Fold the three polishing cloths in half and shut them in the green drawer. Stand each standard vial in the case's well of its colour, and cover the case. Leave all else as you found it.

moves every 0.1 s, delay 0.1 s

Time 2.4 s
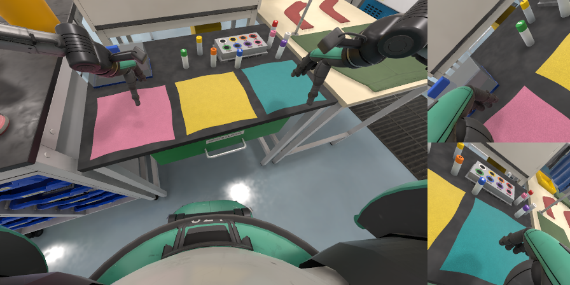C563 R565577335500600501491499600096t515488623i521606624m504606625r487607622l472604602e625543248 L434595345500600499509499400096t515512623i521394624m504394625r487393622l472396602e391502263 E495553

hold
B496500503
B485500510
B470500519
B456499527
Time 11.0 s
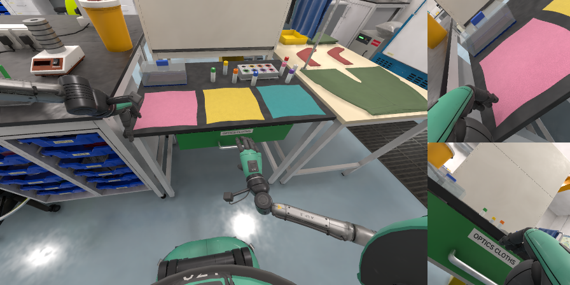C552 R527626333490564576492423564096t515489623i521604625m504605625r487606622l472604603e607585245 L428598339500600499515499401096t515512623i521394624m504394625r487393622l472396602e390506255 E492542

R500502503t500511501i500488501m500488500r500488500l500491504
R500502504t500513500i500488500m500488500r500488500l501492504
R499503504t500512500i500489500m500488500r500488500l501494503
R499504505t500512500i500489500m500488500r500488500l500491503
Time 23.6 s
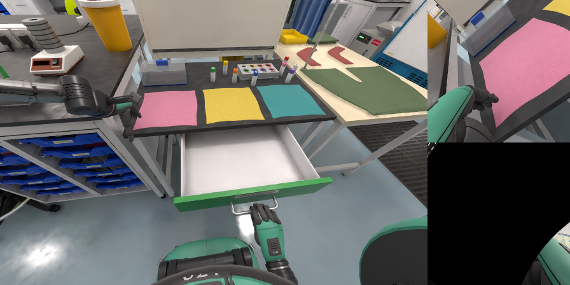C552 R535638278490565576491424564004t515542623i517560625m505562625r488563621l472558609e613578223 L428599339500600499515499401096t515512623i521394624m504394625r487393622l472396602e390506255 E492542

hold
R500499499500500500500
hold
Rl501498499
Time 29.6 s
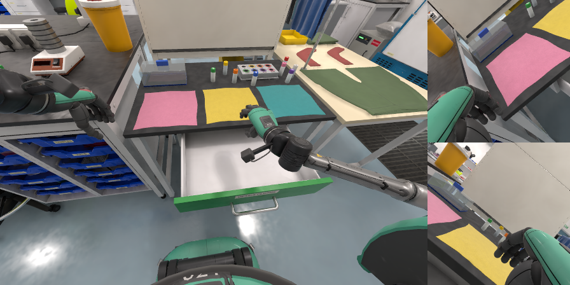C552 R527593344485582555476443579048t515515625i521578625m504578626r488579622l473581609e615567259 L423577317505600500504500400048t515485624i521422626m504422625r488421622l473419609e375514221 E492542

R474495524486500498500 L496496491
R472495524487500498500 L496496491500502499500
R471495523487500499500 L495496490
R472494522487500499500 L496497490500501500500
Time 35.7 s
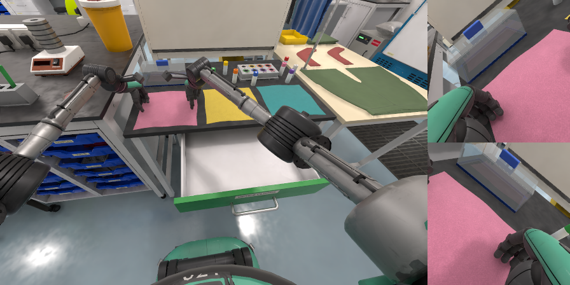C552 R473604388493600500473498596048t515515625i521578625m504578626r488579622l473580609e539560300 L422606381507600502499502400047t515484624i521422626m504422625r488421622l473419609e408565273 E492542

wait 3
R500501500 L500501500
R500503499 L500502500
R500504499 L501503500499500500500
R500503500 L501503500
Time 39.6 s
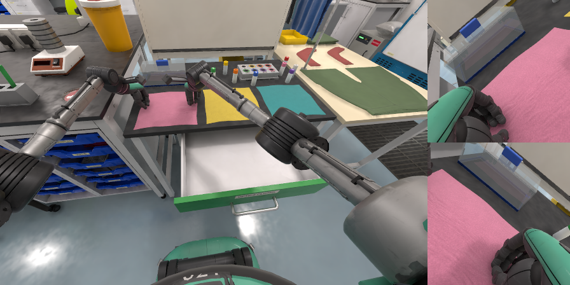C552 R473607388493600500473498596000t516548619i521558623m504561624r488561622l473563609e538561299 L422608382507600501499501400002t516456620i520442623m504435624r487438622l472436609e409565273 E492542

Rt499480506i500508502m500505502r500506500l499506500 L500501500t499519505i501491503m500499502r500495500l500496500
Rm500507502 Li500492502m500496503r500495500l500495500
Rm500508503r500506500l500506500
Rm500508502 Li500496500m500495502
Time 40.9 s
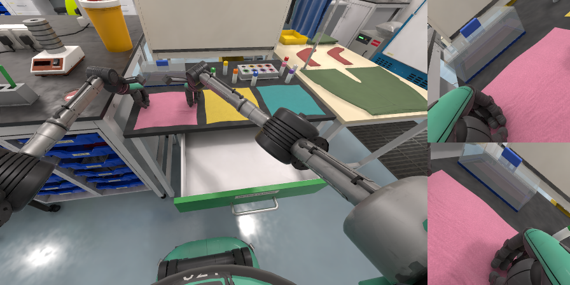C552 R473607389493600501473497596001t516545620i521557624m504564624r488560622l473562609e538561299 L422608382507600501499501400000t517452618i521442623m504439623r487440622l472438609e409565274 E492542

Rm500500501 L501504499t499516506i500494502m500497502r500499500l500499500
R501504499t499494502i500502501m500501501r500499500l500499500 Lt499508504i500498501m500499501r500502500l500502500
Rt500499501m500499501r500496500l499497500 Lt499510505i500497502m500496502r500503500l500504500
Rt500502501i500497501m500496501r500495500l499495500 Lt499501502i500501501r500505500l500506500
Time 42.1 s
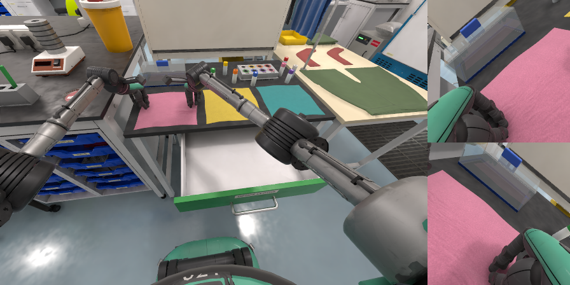C552 R472606389493600501473497596003t514540625i521550625m504566625r488547622l472549610e537561300 L422608382507600501499501400000t515457625i521446626m504437625r487453622l472451610e409565274 E492542

Rt501508499r500502500l500501500 Lt500496499i500507498
Rt503521491i499489496m500495499r500505500l500505500 L499504501t501489496i499507497m500502499r500495500l500495500
Rt505537480i498479490m500489496r500503500l500504500 Lt503473487i498515493m500507498
R501505502t507547472i497473486m500487495l500502500 L499505501t506459475i497523488m500511495
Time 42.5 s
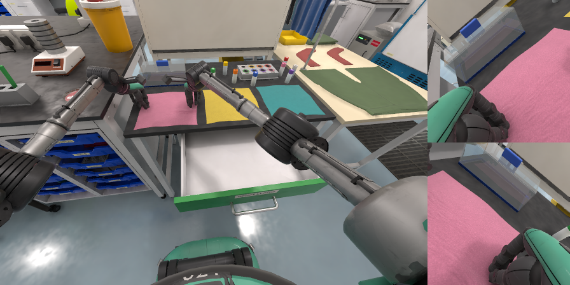C552 R472607388493600500473498596000t513546624i521551626m504561624r488551622l472552609e537561300 L422608382507600501499501400000t515454624i523448626m504439624r487450622l472448609e409565274 E492542

Rt508542474r500499500 Lt507459474i496524487m500510496
Rt509533479m501491497l500499500 Lt508469479i496519489
Li497518490
R501504500 L499503500t508472481
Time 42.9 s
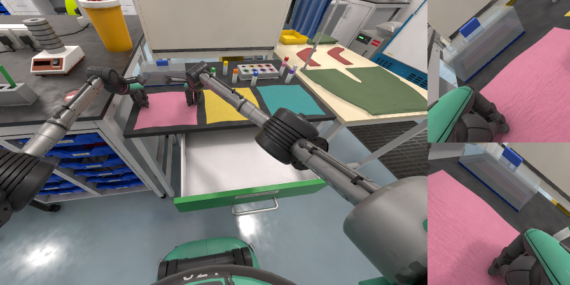C552 R472607388493600501473497596000t512555621i521546624m504561624r488550622l472552609e538561299 L422608382507600501499501400000t512443620i521454623m503441623r487449622l472446610e409565274 E492542

L499504500
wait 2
R501501500 L499501500
R501498500 L499498500
R501495501 L499495501
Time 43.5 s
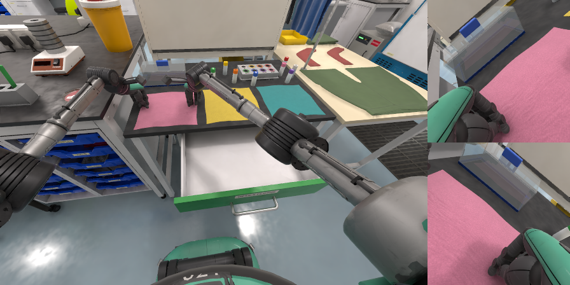C552 R473607388493600500473498596000t512556621i521547624m504561624r488550622l473552609e538561299 L422608382507600501499501400000t512443620i521454623m503440623r487448622l472446610e409565274 E492542

R500492501 L500492501
R500491500 L501490500
R500492499 L501491499
R500495500
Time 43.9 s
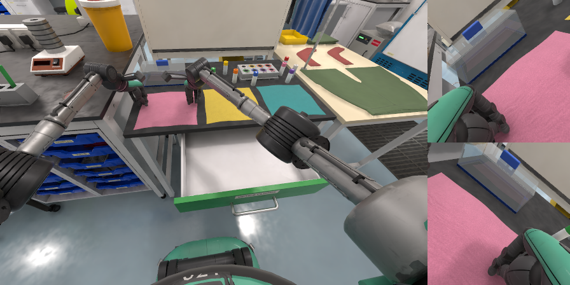C552 R473604388493600500473498596000t511556621i521547624m504561624r488550622l473552609e538560300 L422605382507600501499501400000t512443619i521454623m503440623r487448622l472446610e409564274 E492542

Rt509526481i498482490m501491496r500501500l500501500 Lt507476483i498516492m501507497
R500499500t507519488i499487492m500494498 L500500500t506483490i499511494m501505499
Rt505511494i500492494m500496499 Lt504491495i499508495m501502500
Rt504504499i501497496m500499500 Lt504498499i502504497m501500500
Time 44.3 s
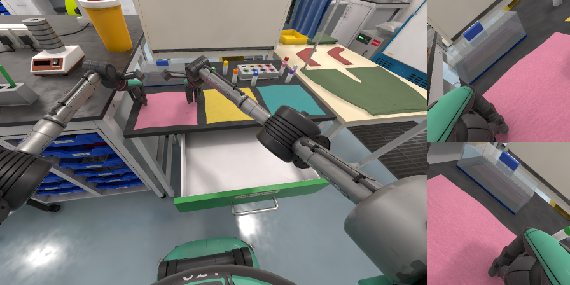C552 R473603388493600500473498596000t511555620i520545623m503561624r488551622l473553609e538560300 L422604382507600501499501400000t509444619i518454623m503438625r487448622l472446610e409564274 E492542

Rt503495503i502502500m500501501 Lt504506503i504499501m501499501
Rt501491504i500505501m500502501 Lt501509504i502496502m500498501
R499501499t500487505i501507503m500505502r499505501l499504501 Lt500513504i502493503m500495501r500496501l499496501
Rt500469506i503521505m500518503r499519503l496516503 L501501499t500532506i503478505m499482502r499480503l497485502
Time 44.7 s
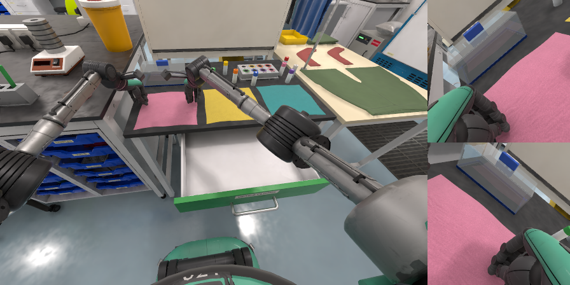C552 R473603388493600500473498596000t511548624i523549623m503565626r487553623l472555610e538560300 L422604382507600501499501400000t511452623i523450625m503435626r487446622l472444610e409564274 E492542

R498502498500499499500t499454504i503543504m500532501r499539502l497535500 L502502497500500501500t501551504i503457504m500468501r499460502l498465499
R498502497t502454500i501542501r501540500l500537496 L502502496t501550500i500456500m500473501r500459499l500465497
R497502496500499498500t502466497i500534498m501520498l502526494 L503502497499501501500t501533497i498470497m501479498r501472497l501475495
R498502496i497517498m501510498r501513497l502512496 L503502497499501502500t502515498i497485497r501487497l502485494
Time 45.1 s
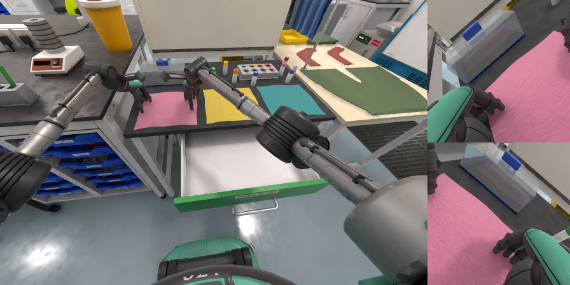C552 R472604387495600500472498596078t513501626i525594626m503595627r487594624l471592608e538560299 L423605381506600500499500400082t512502625i525405627m503405627r487405623l470408608e408565273 E492542

R497502497i497507499r500507498l502508496 L504502497r501494499l502492496
R498503498500500499500t501497499 L502502497i498498499
Rt501499500i498500500 L501501498
R500500499500500499500 Li499500500
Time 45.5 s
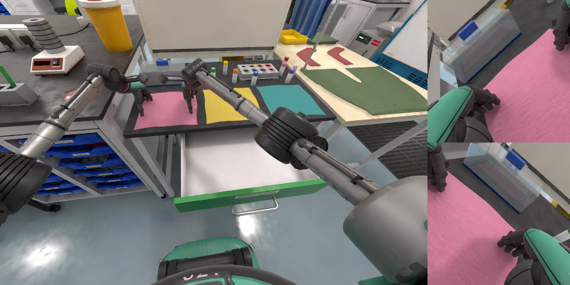C552 R471605386496600500472499596093t514493624i522601625m504601626r487600622l473597606e537561299 L424606380504600500498500400092t514507625i522400625m504399626r488399622l473403606e408565273 E492542

Rt501500500 Lt501500500i499500500
hold
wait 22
R500501500 L501500500
R500502500 L501502500
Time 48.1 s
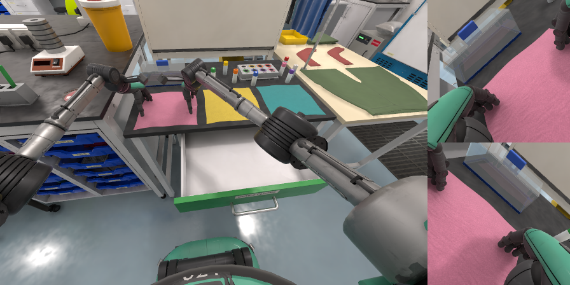C552 R471605386496600500472499596093t515493624i521601625m504601626r487601622l473597606e537561299 L424606380504600500498500400092t515507625i521400625m504399626r488399622l473402606e408565273 E492542

R500504499 L500504500
R500504499 L500505499
R500504500 L500504499
R500504500 L500504500
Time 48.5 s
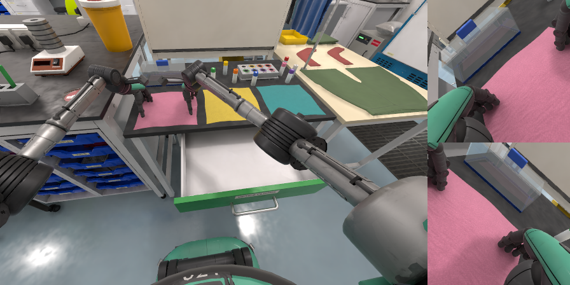C552 R471606386496600500472499596092t515493624i521601625m504600625r487601622l473597606e537561299 L424608380504600500498500400092t515507625i521400625m504399625r488399622l473402606e408566272 E492542

R500505500 L500505500
R500505500 L500505500
R500506500 L500505500m501501500
L500506500
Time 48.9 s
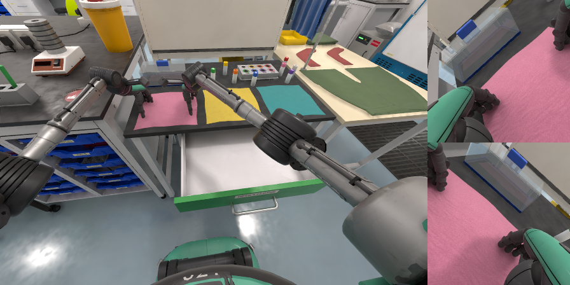C552 R471607387496600501472498596093t515493624i521601625m504600625r487601622l473597606e536561299 L424608381504600501498501400092t515507624i521400625m504399625r488399622l473402606e408566273 E492542

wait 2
Rt500504501i500497501m500499501r500496500l499500500 Lt500496501i500502501m500502501r500504500l499501500
Rt500513502i499493501m500496500r500494500l499499501 Lt500486503i500507502m500505501r500507500l500503501
Rt501521503i499489502m500494501 L500506500t501476503i500512502m500508501
R500506500t501525502i499489501m500492500 Lt501469502i499515501m501510500
Rt502536500i500486501m500488500r500498500 Lt502458498i499519500m501513500l499497499
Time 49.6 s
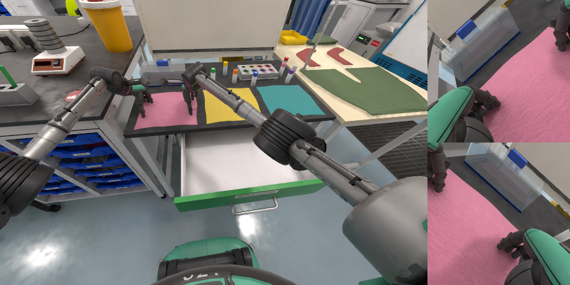C552 R471607387496600501472498596083t515498625i521592627m504599625r487595622l473595607e536561299 L424608381504600501498501400080t514500626i521408627m503401625r488405622l473408608e408566273 E492542

Rt502537498i500486500m500489500l500499500 Lt503458495i499517499m501511500r500501500l499497499
Rt503539494i500486499m500491500r500497500l500497501 Lt503461492i500513498m500509499r500504500l499499500
R499507504500500500500t502526495i500492499r500496500l500496502 L499508504t501517497i501486498m500497500r500502500
Rt500476497i501517498m500507500r500502500l500502500 Lt500538498i501478499m500491500r500499500l500498499
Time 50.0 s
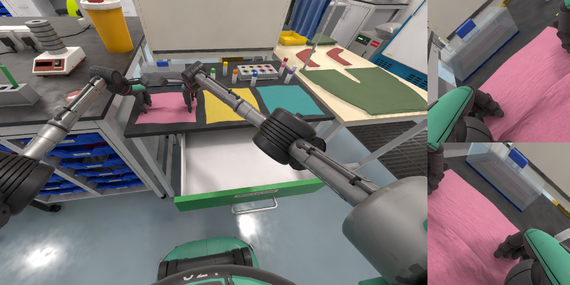C552 R471606386496600499472499596042t515524626i520575627m504586625r487593622l473594607e536561300 L424608380504600500498500400026t516462623i520428626m504415625r488408622l473406608e408566274 E492542

R500502502499500500500t499463499i501522499m500510500l500502499 L499502502t499537501i501472499m500489501
Rt499467500i501528498m500513500l500503499 Lt499528499i501487499m500492500
R500502499t499479498i500510499m500509500 Lt500518498i500499500m500497500
Rt500497500i499500500m500509500 Lt500504500
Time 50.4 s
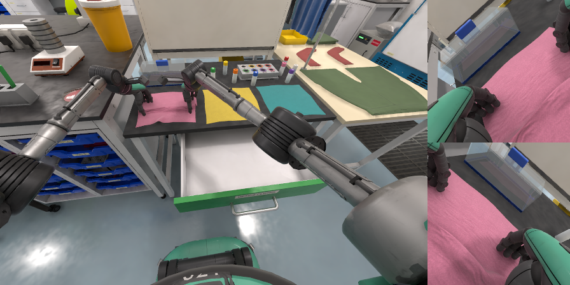C552 R471606386496600499472500596081t515498624i521598625m504591625r487595622l473594608e536561299 L424608380504600500498500400084t515503624i521402625m505406625r488406622l473406607e408566273 E492542

Rt500502501i500496501 Lt500496501m499498501
Rt500504501 Li500502500
hold
R500503500i500499500m500504501 L499504500t500498500
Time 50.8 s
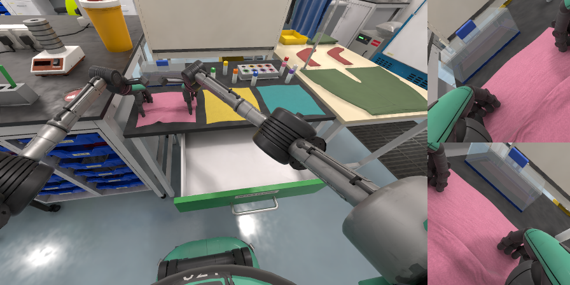C552 R471606386496600499472500596082t515498625i521595626m504596625r487595622l473596607e536561299 L424608380504600501498501400081t515502625i521406625m504406625r488406622l473406607e408566273 E492542

R500504500t500501500m500503501 L499505500m499498500
R500505501
hold
Rm500502501 L499505501
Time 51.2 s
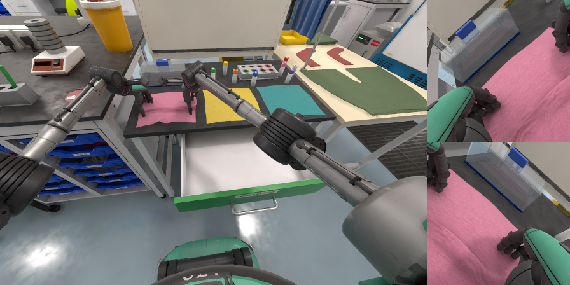C552 R471606386496600500472499596080t515499625i521594625m504595625r487595622l473596607e536561299 L424608381504600501498501400080t515501624i521406625m504406625r488406622l473406607e408566273 E492542

Rt500503500i500497500m500497501r500497500l500497501 L499506501t500496500i500504500m499503500r500503500l499504502
R500506500t500504500i500495500m500495500r500496500l500496502 Lt500495500i500505500m500505500r500504500l499505502
Rr500496500 Lt500494500i500505500m500505500
Rt500503500i500495500m500495500r500496500l500496502 Lt500493500i500505500m500506500r500504500l500505501
Rt500504500i500495500m500494501r500496500l500492501 Lt500493501i500506500m500506501r500504500
